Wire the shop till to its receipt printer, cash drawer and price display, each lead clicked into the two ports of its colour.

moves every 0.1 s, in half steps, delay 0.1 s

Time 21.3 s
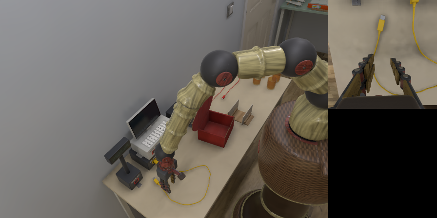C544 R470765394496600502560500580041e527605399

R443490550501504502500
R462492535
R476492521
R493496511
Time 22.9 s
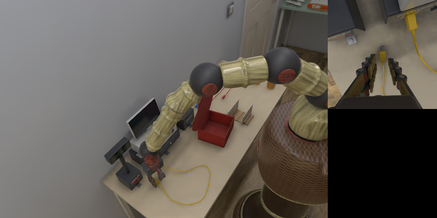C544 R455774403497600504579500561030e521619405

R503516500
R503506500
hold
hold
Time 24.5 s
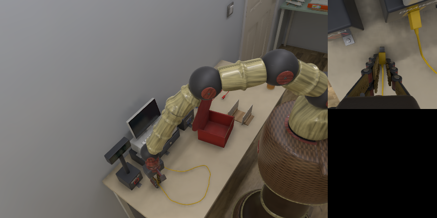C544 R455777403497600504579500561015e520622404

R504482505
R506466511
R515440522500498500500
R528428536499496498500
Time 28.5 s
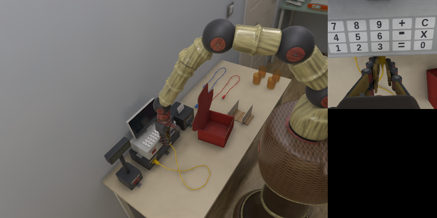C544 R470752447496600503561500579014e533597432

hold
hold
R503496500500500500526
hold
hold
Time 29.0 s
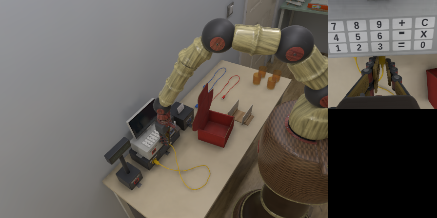C544 R470752447496600504561500579014e534597431

R503496500
hold
hold
hold
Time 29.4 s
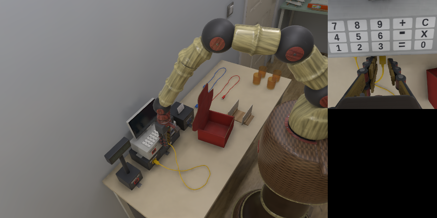C544 R470752447496600504561500579031e534596431

hold
R506488501
R509474498
R520450497
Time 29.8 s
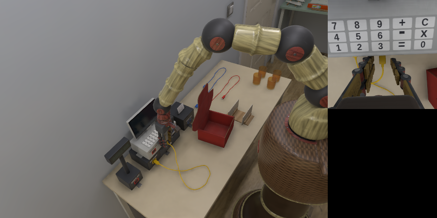C544 R471752447496600504561500579041e534596431

R539428497
R555412502497500500500
R570412508498500497500
R577416513496500495500
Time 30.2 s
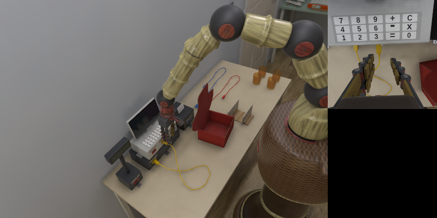C544 R477739446495600503561500579041e542584430

R576420516496500495500
R576420516496500495500
R578420515498498494500
R586432519497498492540
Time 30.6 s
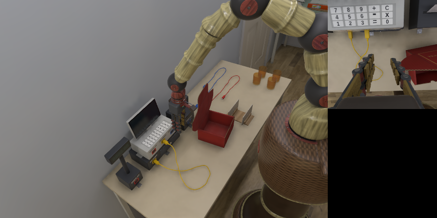C544 R492722449497600501561501579041e557569430

R595456524494498489540
R602490529492498486540
R598520534490496485540
R592544539492496486540
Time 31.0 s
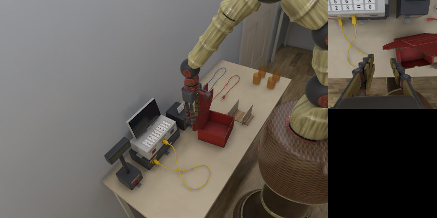C544 R511713454503600497560500580041e570561431

R583558544495498491540
R580566544498500494536
R577568543
R575566543499500498500
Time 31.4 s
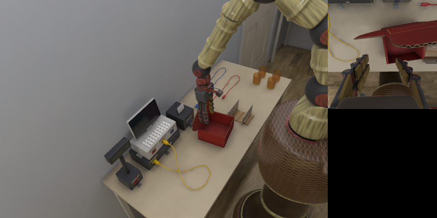C544 R528724462510599493559500581071e569565441

R575568543499498498500
R569566542500498497500
R558562538500500497500
R542550528500500497500
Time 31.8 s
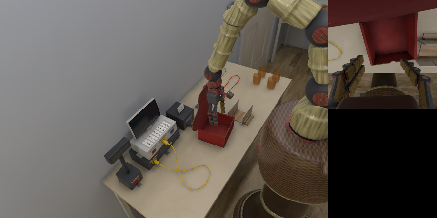C544 R543739471511599491558501581090e569573452

R525536516
R512518506
R504506499
hold
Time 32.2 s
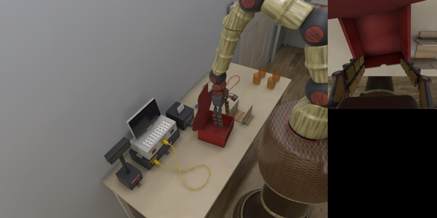C544 R549747476512599490558501581090e568580459

hold
R502496499
hold
R502500499
R502512499
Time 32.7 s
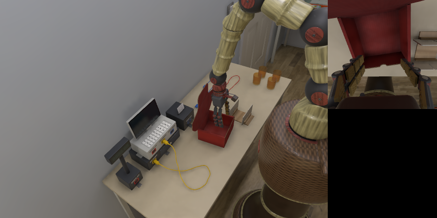C544 R549747476512599491558500581090e568580459

R500530497
R502552496
R502568496
R502576496
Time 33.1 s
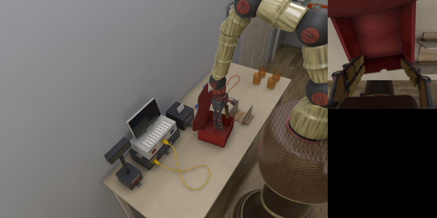C544 R549756476512599491558500581090e564585462

R503572495
R511554489
R521534481
R528514478
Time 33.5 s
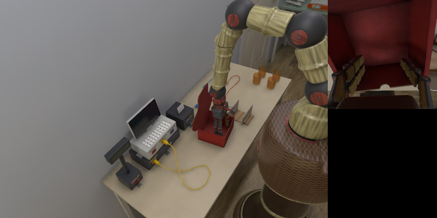C544 R551770474513599491558500581090e559598466

R533502474
R532496472
R532496472
R533496474
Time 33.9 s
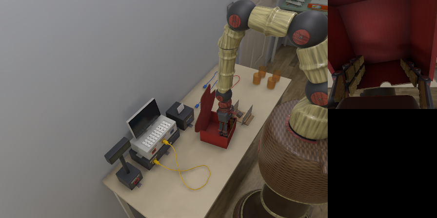C544 R557771469512599491558500581090e560599466

R535498473
R533498474
R533498474
R529498475
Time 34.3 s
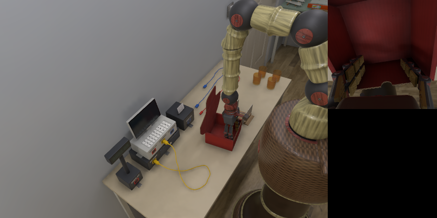C544 R563771464512599491558500581090e562598465

R521494481
R507484492
R491468505
R483444511
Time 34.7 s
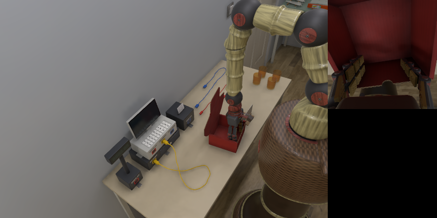C544 R566769462512599491558500581090e563597464

R486426508
R491416505
R494418502
R497436500500500500500
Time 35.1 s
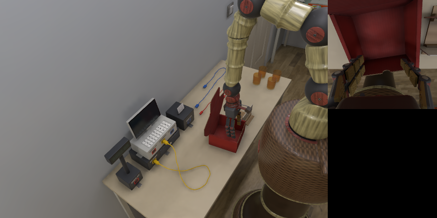C544 R563754463512599491558500581090e567584459

R500460500
R502480499
R498492501
hold
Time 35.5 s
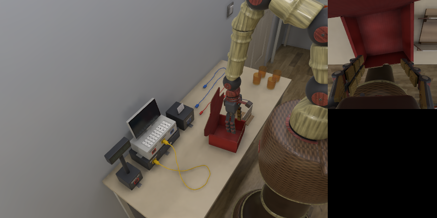C544 R563747464512599492558500581090e572576455

hold
hold
hold
R503498498
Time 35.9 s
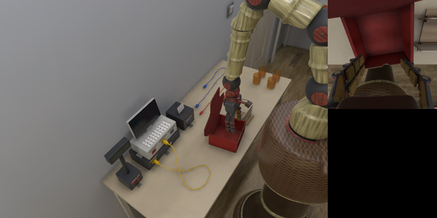C544 R563747464512599491558500581090e572576455

hold
hold
hold
R504498515500498500460
R507500535501492502460
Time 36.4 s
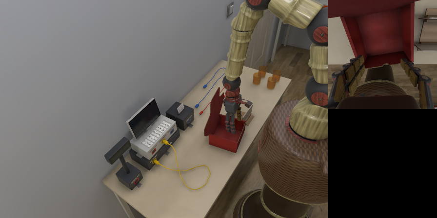C544 R563747464512599491558500582090e572576455

R512498567502478503460
R518494590502462503500
R517492606504454505460
R517494612504452505460
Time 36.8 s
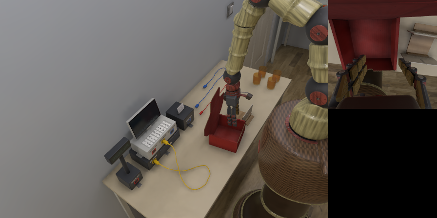C544 R565747479511599494541501591076e575577462

R514494611504450505500
R511496611503446508500
R505498610503444508500
R504502609502444506500
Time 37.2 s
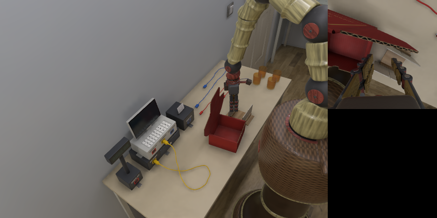C544 R568747502507600498506501600041e582579472

R503510610502444506500
R503518607501444507500
R503526604499446506500
R502532603499446506500
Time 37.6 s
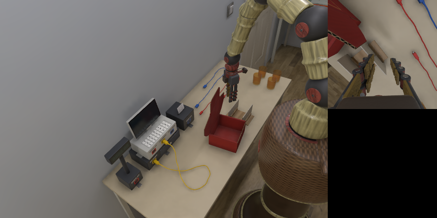C544 R568751525502600499466501594040e586585484

R501536601498446507500
R502536600498446507500
R502532593499450506500
R502528577499458506500
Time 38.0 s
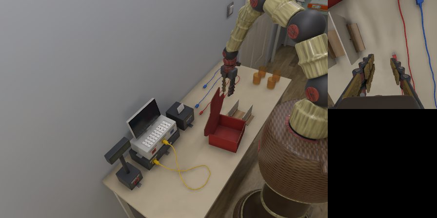C544 R568759547498600496433502574040e589598497

R501520553501474504500
R501514530502488503500
R501504512
hold
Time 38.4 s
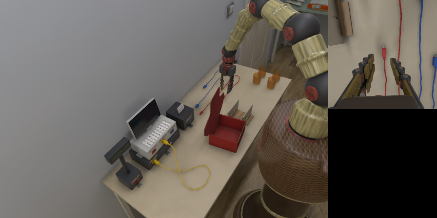C544 R568764557497600495422500562040e591607503

hold
hold
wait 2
R500496497
R499496496
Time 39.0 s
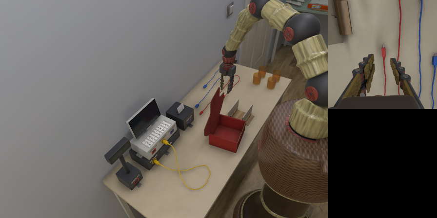C544 R568764558496600496422500562040e591608503

hold
hold
hold
R499510498500500500485
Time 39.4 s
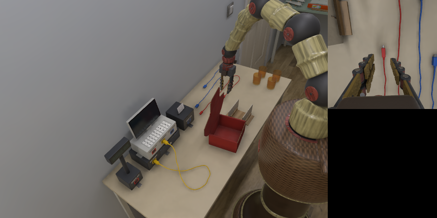C544 R567764557496600496422500562040e591608503

R497522500
R496536498500498500500
R496538501
R498538497
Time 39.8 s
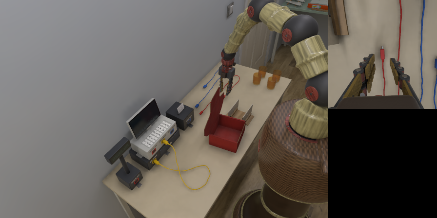C544 R567770558497600495421500562034e590612505

R499528498
R500522497
R502518499
hold
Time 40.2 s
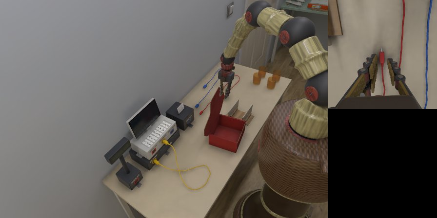C544 R566777558497600496421500562025e589618506

hold
hold
R502496496502500499475
hold
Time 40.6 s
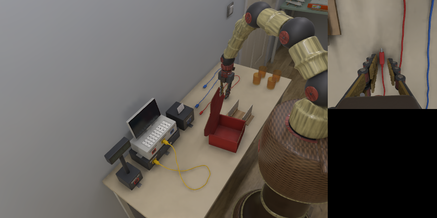C544 R566777558497600496421500562025e589619507

R500496497500500500500
hold
hold
hold
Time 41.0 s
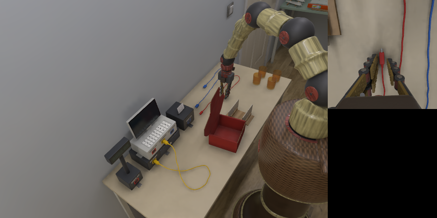C544 R566777558497600496421500562019e589619507

hold
hold
hold
hold
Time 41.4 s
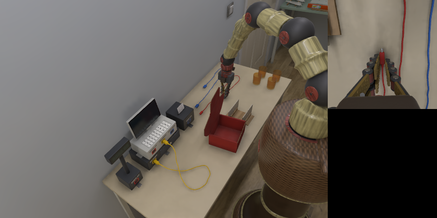C544 R566777558497600496421500562011e589619507

hold
hold
hold
hold
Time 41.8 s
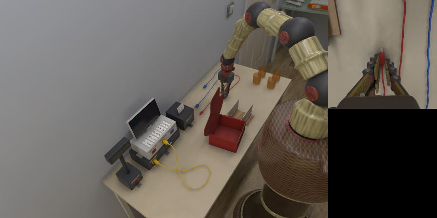C544 R566777558497600496421500562011e589619507

hold
R498482494
R494464489
R481440472
R469428451
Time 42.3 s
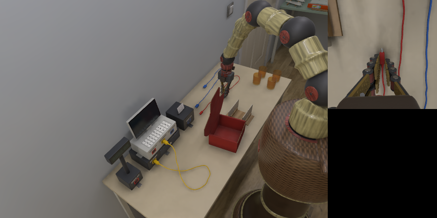C544 R566775557497600496421500562011e588616505

R456428435
R451438424
R447446420
R447448420
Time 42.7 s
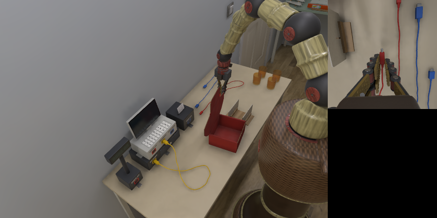C544 R557761545497600497421500562011e583602497

R447446420
R447446417
R446446418
R446448418
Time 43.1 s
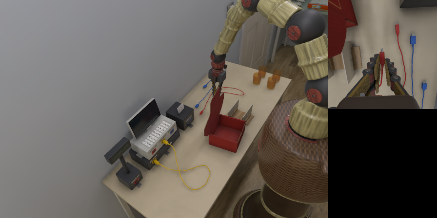C544 R546751529497600497421500562011e577590485

R444450417
R443454415
R443460412498504501500
R443464412498510501500
